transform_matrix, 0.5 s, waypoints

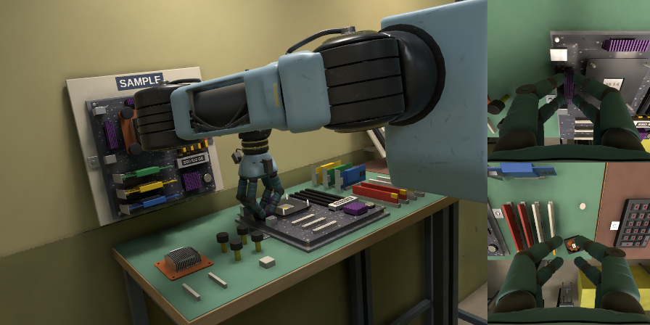R 385 -326 126, 0 0 -100, 0 -100 0, 16, tips 19 -16 131, 19 16 131, -19 16 131, -19 -17 131. L 476 96 43, 0 0 -100, 0 -100 0, 7, tips 19 12 130, 19 -12 131, -19 -12 131, -19 12 130. Base. Camera -227 592 350, 82 -54 -22, -57 -82 -11
right matrix: 1.000 0.002 0.000 0.385 0.002 -1.000 0.000 -0.326 0.000 0.000 -1.000 0.126; gripper: 0.016; thumb: 0.019 -0.016 0.131; index: 0.019 0.016 0.131; middle: -0.019 0.016 0.131; ring: -0.019 -0.017 0.131
left matrix: 1.000 -0.004 -0.001 0.476 -0.004 -1.000 0.003 0.096 -0.001 -0.003 -1.000 0.043; gripper: 0.007; thumb: 0.019 0.012 0.130; index: 0.019 -0.012 0.131; middle: -0.019 -0.012 0.131; ring: -0.019 0.012 0.130
base: 0.000 0.000 0.000

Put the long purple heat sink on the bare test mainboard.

right thumb: 0.018 -0.016 0.131; index: 0.019 0.017 0.131; ring: -0.019 -0.016 0.131
left matrix: 1.000 -0.005 0.003 0.476 -0.005 -1.000 0.001 0.096 0.003 -0.001 -1.000 0.045; gripper: 0.016; thumb: 0.019 0.016 0.130; index: 0.019 -0.016 0.131; middle: -0.019 -0.015 0.131; ring: -0.019 0.016 0.131
